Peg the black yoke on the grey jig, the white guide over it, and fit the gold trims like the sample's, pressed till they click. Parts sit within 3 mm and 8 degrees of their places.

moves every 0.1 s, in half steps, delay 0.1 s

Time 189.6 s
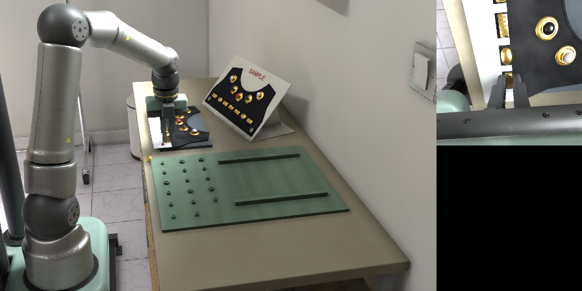C527 R465662583500600500598500520010e422564514

hold
hold
R502504499
R502508499500500500510
R500506500500500500507
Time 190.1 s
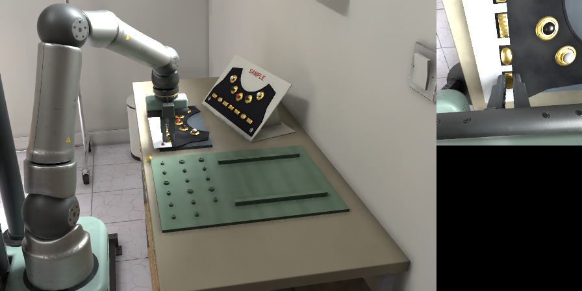C527 R465662583500600500598500520010e422564514

hold
hold
R500496500
R499476498500510500500
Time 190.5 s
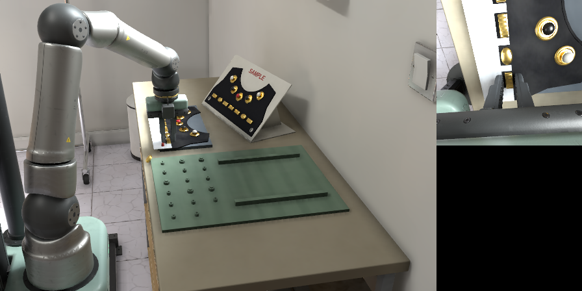C527 R465662583500600500598500520017e422564514

R497454495500522500512
R492452484500548500500
R484464474500572500500
R482476469500580500500
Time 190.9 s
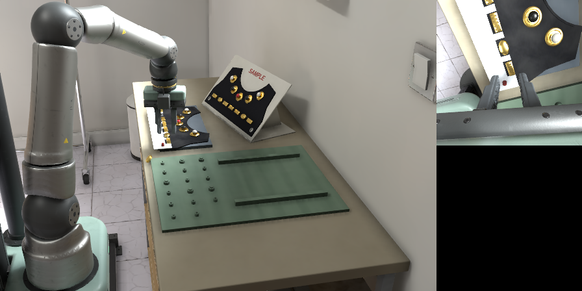C527 R464654581500600500600500493029e421563509

R482486466500582500500
R483494468500582500500
R482496469500584500500
R482500469500584500500
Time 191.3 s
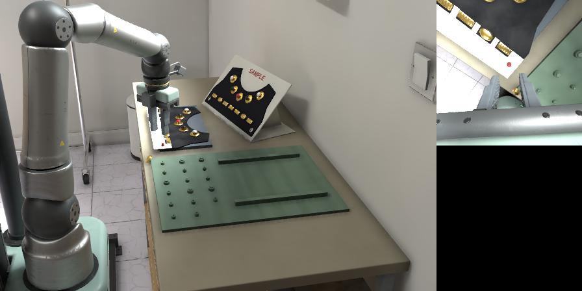C527 R459651573500600500571500430029e418560499

R481502467500584500500
R481504465500582500500
R481506463500582500500
R481514467500576500500
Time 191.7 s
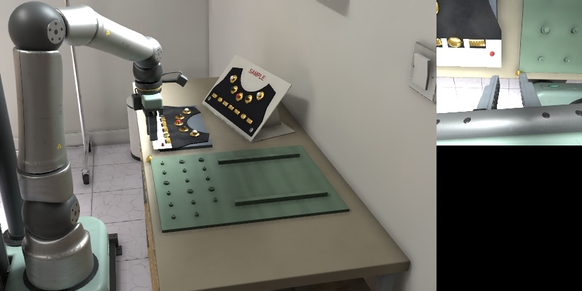C527 R456651566501600500523500403029e417559493

R482520471500564500500
R491516482500538500500
hold
hold
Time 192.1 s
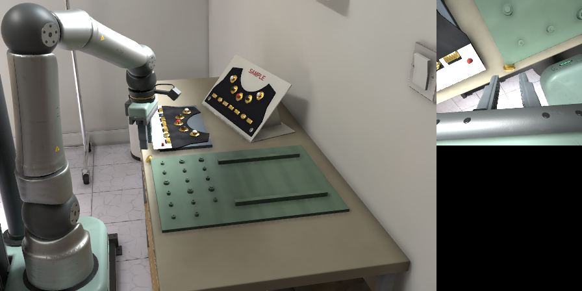C527 R453655561501600500485500401029e416559487

hold
R500530500500510500500
R500556500500518500500
R501554502500512500500
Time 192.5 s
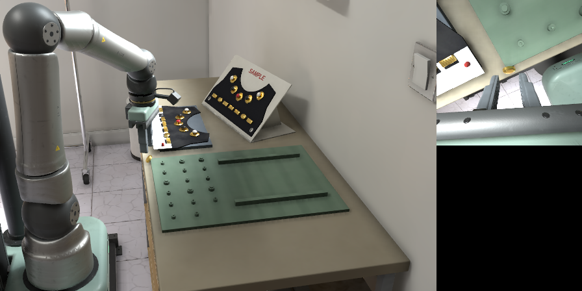C527 R453659561501600500480500402029e416559488

R500538500501504502500
R500520500
R500506500500500500500
R500500500
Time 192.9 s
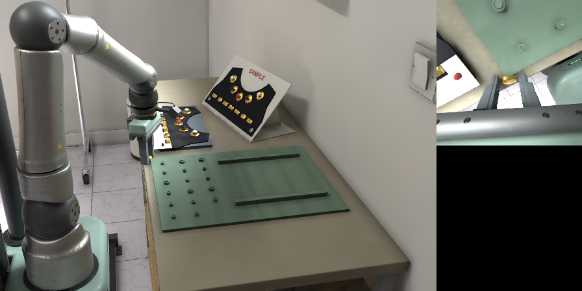C527 R453666561500600500476500403029e417559493

hold
R500500500500500500496
hold
R500500500500500500496
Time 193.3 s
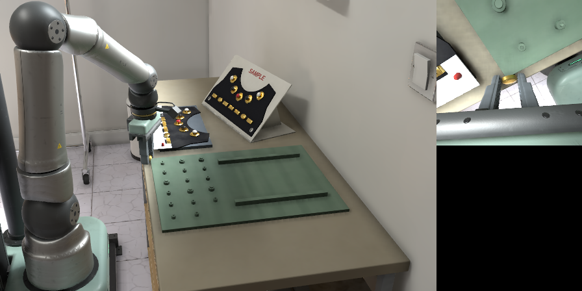C527 R453666561500600500476500403025e417559494

hold
R500500500500500500496
hold
hold
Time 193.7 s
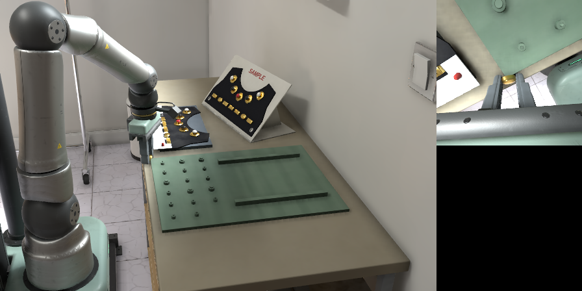C527 R453666561500600500476500403020e417559494

hold
R502478499500500500496
R506456495500496500500
R532446479500484500500
